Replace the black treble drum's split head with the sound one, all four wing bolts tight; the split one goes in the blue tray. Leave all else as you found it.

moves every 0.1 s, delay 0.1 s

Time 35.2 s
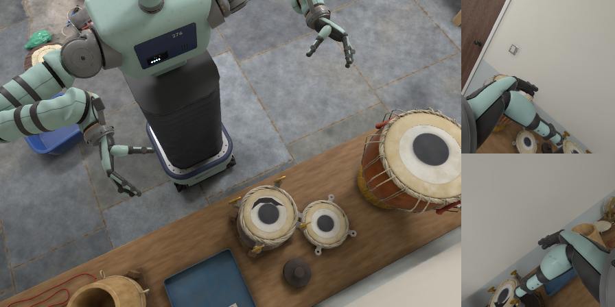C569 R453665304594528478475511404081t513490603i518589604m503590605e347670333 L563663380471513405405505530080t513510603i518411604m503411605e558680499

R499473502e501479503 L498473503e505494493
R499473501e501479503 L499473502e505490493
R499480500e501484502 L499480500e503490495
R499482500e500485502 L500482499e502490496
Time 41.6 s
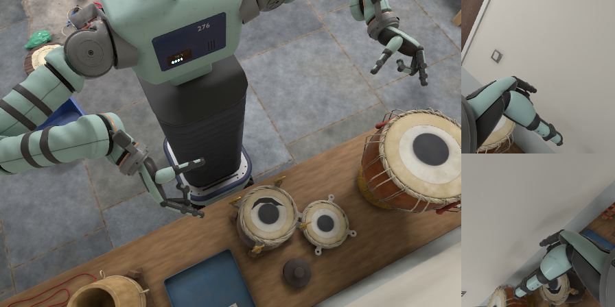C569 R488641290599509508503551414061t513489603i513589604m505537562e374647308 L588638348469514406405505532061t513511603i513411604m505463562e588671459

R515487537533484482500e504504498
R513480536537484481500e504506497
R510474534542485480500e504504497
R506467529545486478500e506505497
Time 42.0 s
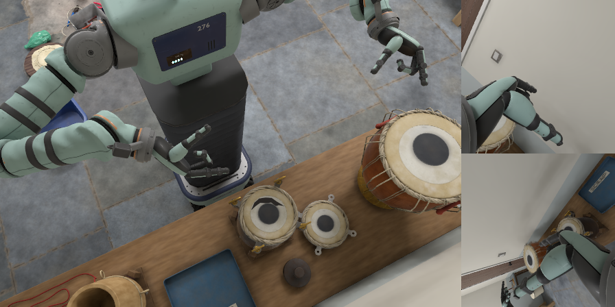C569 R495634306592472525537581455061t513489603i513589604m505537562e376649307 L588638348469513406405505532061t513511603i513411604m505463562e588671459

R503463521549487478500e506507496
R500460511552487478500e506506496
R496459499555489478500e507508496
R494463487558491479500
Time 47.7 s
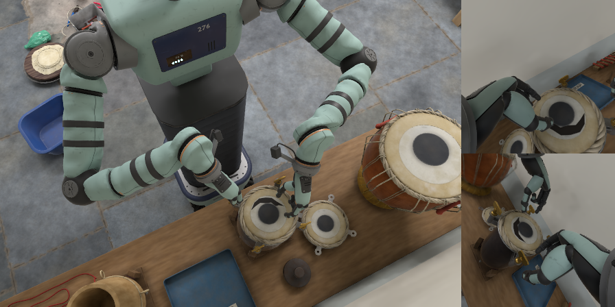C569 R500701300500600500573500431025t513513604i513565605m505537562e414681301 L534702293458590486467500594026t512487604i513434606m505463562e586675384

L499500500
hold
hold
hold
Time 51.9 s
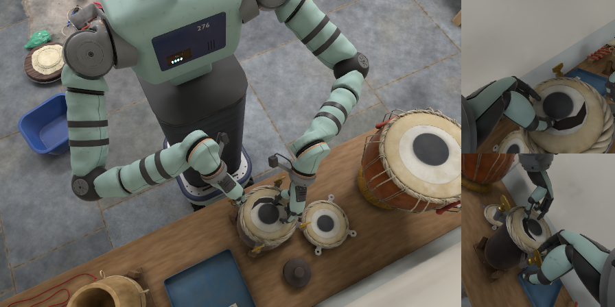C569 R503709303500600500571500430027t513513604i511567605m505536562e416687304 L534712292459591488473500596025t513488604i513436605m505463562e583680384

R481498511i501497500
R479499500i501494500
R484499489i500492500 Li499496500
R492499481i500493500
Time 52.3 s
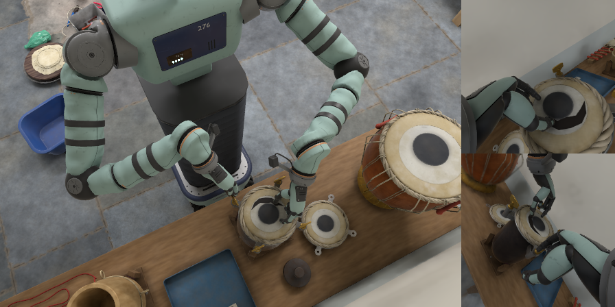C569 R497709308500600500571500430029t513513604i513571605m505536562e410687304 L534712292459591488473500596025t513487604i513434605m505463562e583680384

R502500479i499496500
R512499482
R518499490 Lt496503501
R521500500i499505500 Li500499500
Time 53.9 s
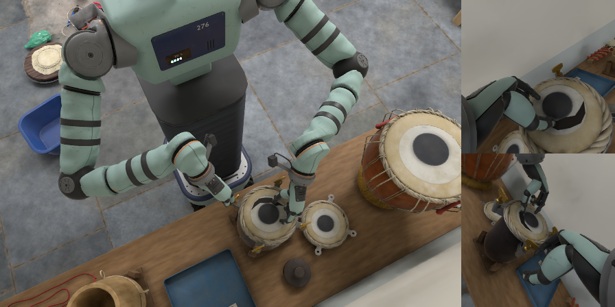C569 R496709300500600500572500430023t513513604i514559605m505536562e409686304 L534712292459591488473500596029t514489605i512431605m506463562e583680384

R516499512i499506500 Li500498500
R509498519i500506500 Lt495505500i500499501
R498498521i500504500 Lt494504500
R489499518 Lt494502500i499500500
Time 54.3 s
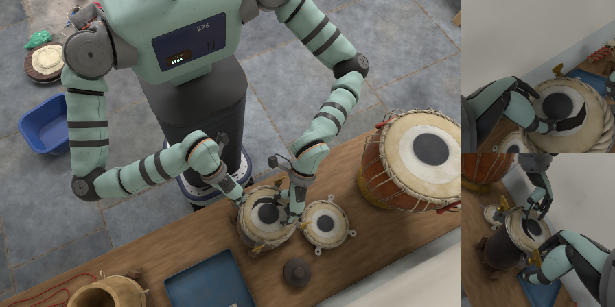C569 R503709303500600500571500430026t513513604i511567605m505536562e417687304 L534712291459591488473500596034t514493604i513430605m506463562e583680384

R490499509i501498500 Lt494501500i499501500
R497499501i501498500 L499504502t494500500i499503500
R503497497 L499498501t494500500
R506494496 L500489501t494499500i500505500
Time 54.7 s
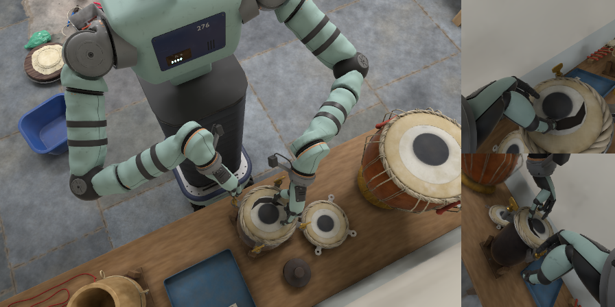C569 R500709307500600500571500430026t513513604i512567605m505536562e414687304 L534712292459591488473500596033t513492605i512429606m506463562e583680384

R504486498 L502477502500501497500t496498499i501504499
R501481500 L505471502501503493500t502496500
R504487496502501497500 L509478502503506485500t504496500
R511496488505503494500 L514489501504509478500t504497500
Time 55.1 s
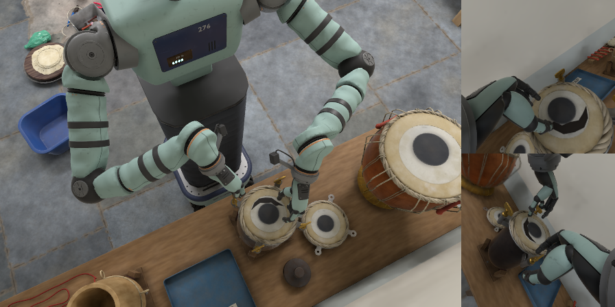C569 R502705306500600500571500430026t513513604i513566605m505536562e417684302 L535706292462592490474500597029t508490604i513434605m506463562e584675382

R519500478509506490500 L517496500504509477500
R525503471512507486500 L519498500504508480500
R528503468512508485500 L518498501503505487500
R527504471511508485500 L514498502501502494500
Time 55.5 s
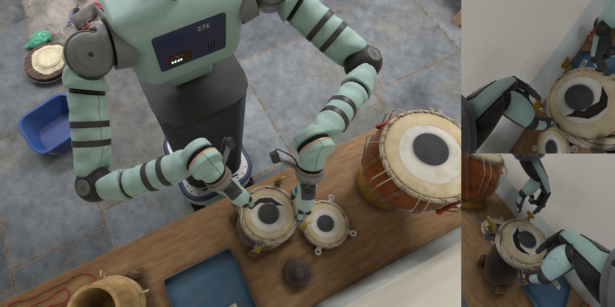C569 R510704297514598513566500425026t513513604i513566605m505536562e419687304 L544702292495600499488501599025t512487604i513435605m506463562e585666378

R520510478509506487500e509516511 L507498502
R513515485505504491500
R506517493502502495500
R501517499
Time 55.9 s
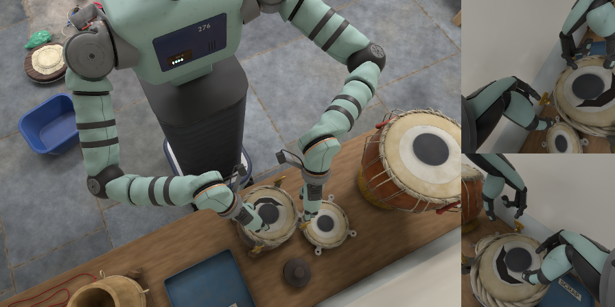C569 R521708286532591525559501419026t513513604i513566605m505536562e422692307 L548702292500600500490500599025t512487604i513435605m506463562e586665379

R499512501
R499507501
hold
Ri499499500
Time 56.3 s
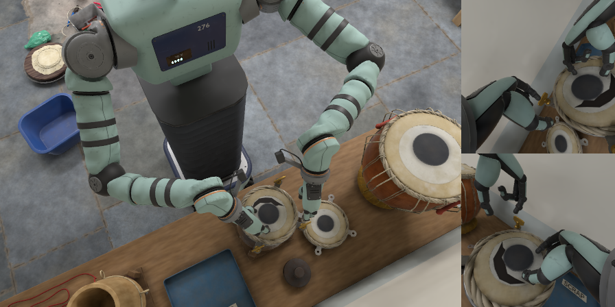C569 R521712286535590525559500419026t514513604i513566605m505536562e422694309 L548702293500600500490500599025t512487604i513435605m506463562e586665379

Rt498499501
Ri499498500
hold
Rt497500500
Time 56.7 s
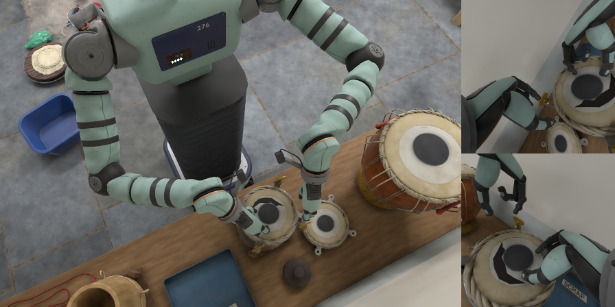C569 R521712286535590525559500419026t514513604i513566605m505536562e422694309 L548702293500600500490500599025t512487604i513435605m506463562e586665378

L501499500
Ri499499500
Rt496500500
hold
Ri499498500
hold
Rt496500500 L500505500
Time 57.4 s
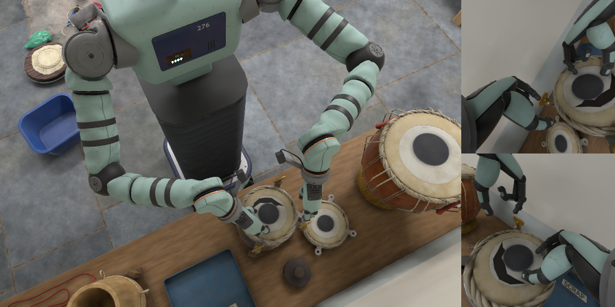C569 R521712286535590525559500419026t514513604i513566605m505536562e422694309 L548702293500600500490500599025t512487604i513435605m506463562e586665378

Ri499498500 L499515500
L498518500
Rt496500500 L496514500
Rt495500500 L493507496
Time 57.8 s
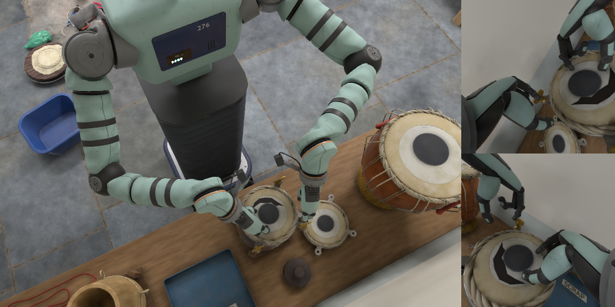C569 R521712286535590525559500419026t513513604i513566605m505536562e422694309 L548708292500600500490500599025t512487604i513435605m506463562e585668379

L492502488
L497499483
L505498482
R500507501 L514499486i499497501
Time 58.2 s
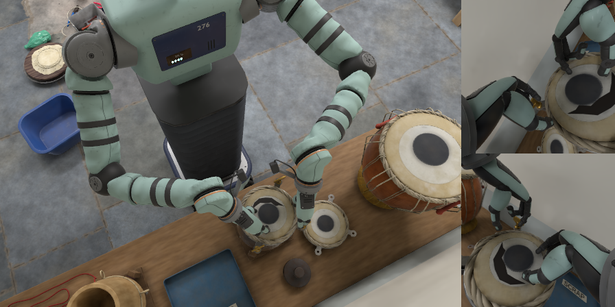C569 R521712286535590525559500419026t513513604i512566605m505536562e422694309 L545710289500600500490500600024t512487604i513436605m506463562e582669375

L519499495i499496501
L519499505i499495501
L515499515
Rt494500500 L506499521
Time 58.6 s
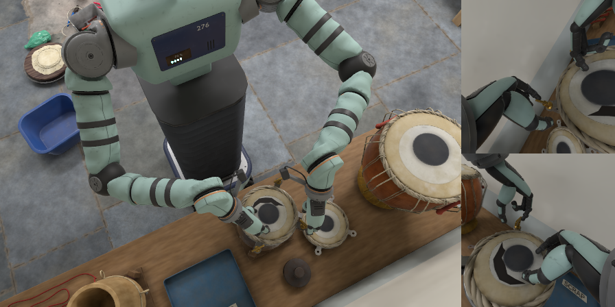C569 R521712286535590525559500419026t513513604i512566605m505536562e422694309 L552710285500600500490500600026t512487604i513433606m506463562e582669376

L496499521
L487499516i499504499
L481499507i500507499
L480499497i501508499
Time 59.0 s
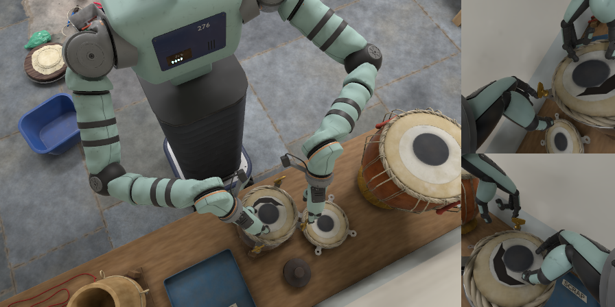C569 R521712286534590525559500419026t513512604i512565605m505536562e422694309 L551710293500600499490501599028t512487604i511428605m506463562e586669381

Rt495501500 L484499487i502506500
L492499480i502503500
L502499478
Ri501498500 L511500483i501497501
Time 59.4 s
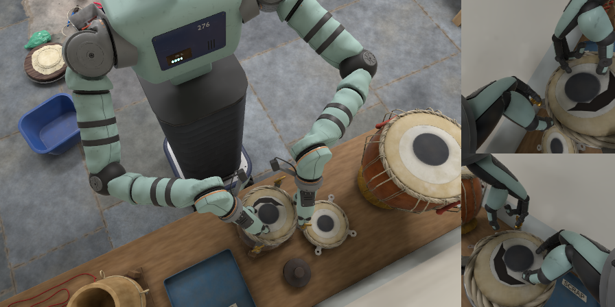C569 R521712286534591525559500419026t513513605i512566605m505536562e422694309 L545709290500600499490501599023t512487604i512439604m506463562e582670376

L517500492i500494501
L520499502i499493501
Rt494500500 L518499512i499493501
L510499519i498495500
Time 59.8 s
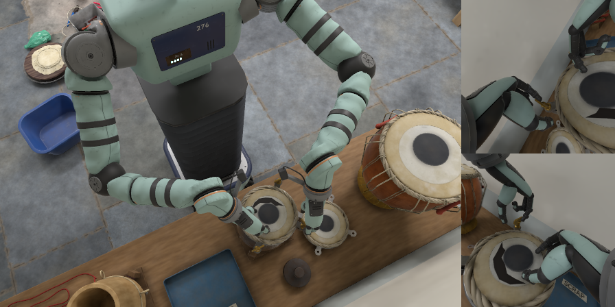C569 R521712286535590525559500419026t514513605i513566605m505536562e422694309 L550709285500600500490500600023t512487604i514438605m506463562e582669375

Rt493500500 L500499522
Rt493501500 L491499518i499503500
L483499510i500506500
L480499500i500508500
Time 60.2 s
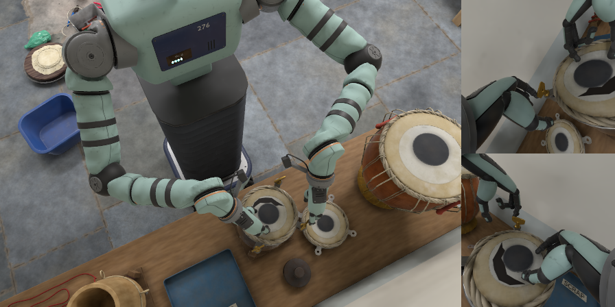C569 R521712286534590525559501419026t513513605i513565605m505536562e422694309 L552709293500600499490501599029t512487604i512427605m506463562e586669381

L482499490i501508500
L489499483i502506500
Rt494500499i500501500 L498499478
L507499480i501499500
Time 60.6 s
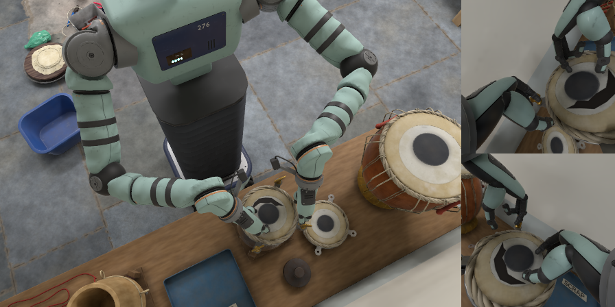C569 R521712286534591526559501419024t513514605i513564605m505536562e423694309 L546709291500600499490501599024t512487604i512437605m506463562e582670376

L516500488i500495500
Ri499502500 L519500498i500493501
Rt493499500 L519499509i499492501
L514499517i499494500
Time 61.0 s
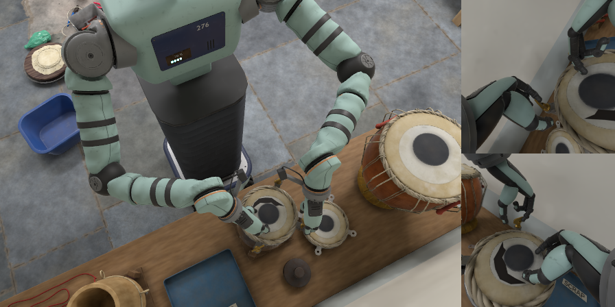C569 R521712286534590525559500419024t513514604i513564605m505536562e423694309 L549709285500600500490500600022t512487604i514440605m506463562e581669375

Ri499503500 L504499521
L493499519
L485499514i499505500
Ri499503501 L481499504i500507500
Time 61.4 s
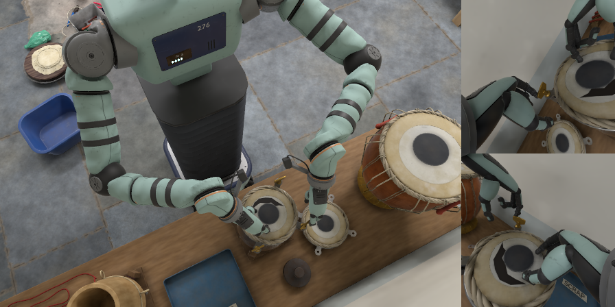C569 R521712286534590525559501419025t513513604i513564605m505536562e422694309 L552709292500600499490501599029t512487604i512428605m506463562e586669381

Ri499503501 L480499493i501508500
L486499484i502506500
Ri500503500 L495499478
Ri500503500 L504499479
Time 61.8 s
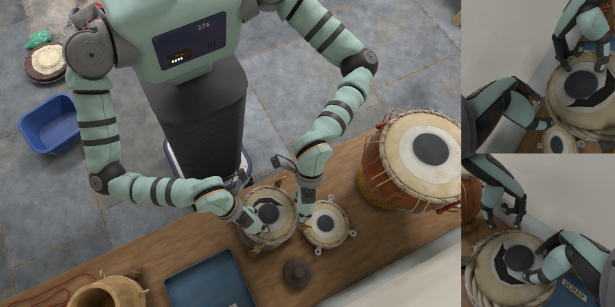C569 R521712286534591525558500419025t512514604i512565606m505536562e422694309 L546709292500600499490501599024t512487604i512436605m506463562e583670377

Rt494498500 L514500485
L519500495i500495501
L520499505i499494501
L516499514i499493501
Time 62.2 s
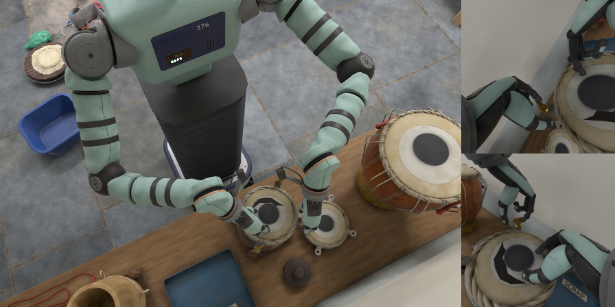C569 R521712286535590525559500419025t513514605i513565606m505536562e422694309 L550709285500600500490500600023t512487604i514439605m506463562e581669374

L507500521
L497499521i499501500
Ri499504500 L487499516
L482499507i499506500
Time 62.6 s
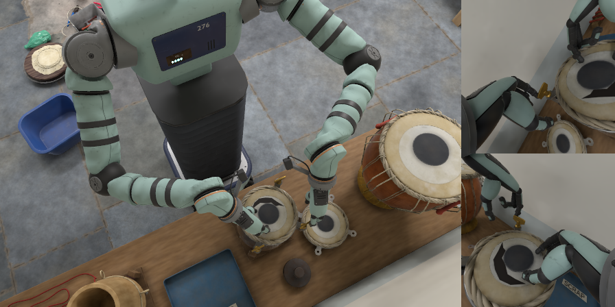C569 R521712286534590525559500419025t513513605i513565605m505536562e422694309 L553709292500600499490501599028t512487604i513428606m506463562e586669381

L480499497i500507499
L484499487i501506499
L491499480i502503499
Ri500502500 L501500480
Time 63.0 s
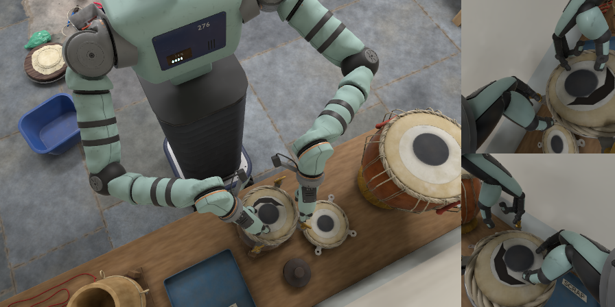C569 R521712286534591525559500419026t512513605i512567605m505536562e422694309 L546709291500600499490501599024t512487604i512437605m506463562e583670377

Rt494497499 L511500484i501497501
L513499492i500497501
Ri500501500 L507499499i500498501
R499502501 L500498503
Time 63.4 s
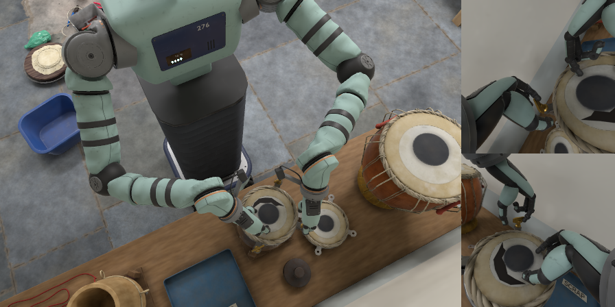C569 R521712286534590525559500419026t513513604i513566605m505536562e422694309 L549709285500600500490500599025t512487604i513436605m506463562e581669374

R499494501 L495496503i500499500
R499485501 L494490502
R499479501t502506500i500494499 L495482502
R499482502t505516499i501485498m500500498 L497482503
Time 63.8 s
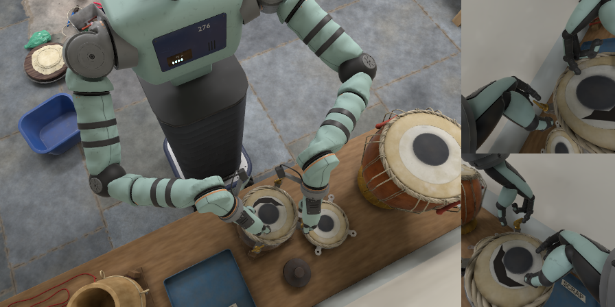C569 R521710286534591525558500419028t507511604i513567605m505536562e423693308 L548707285500600500490500599025t512487604i513434605m506463562e581668374

Rt505505500i500495500m500500499 L499491502
Rt503496501i500505501m500500501 L500497501
hold
Rm500500501
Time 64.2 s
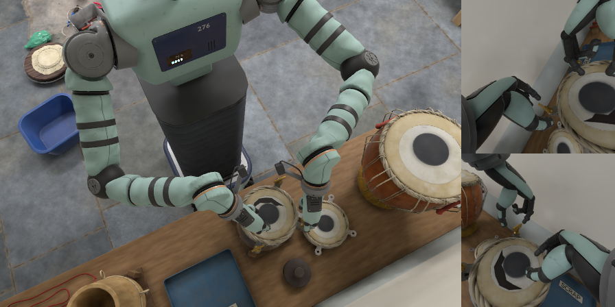C569 R521705286534591525559500419018t512518604i513561605m505536561e423691307 L547703286500600499490500599025t512487604i513434605m506463562e582666374

R499498501
R499498501
L499499502
L499499502
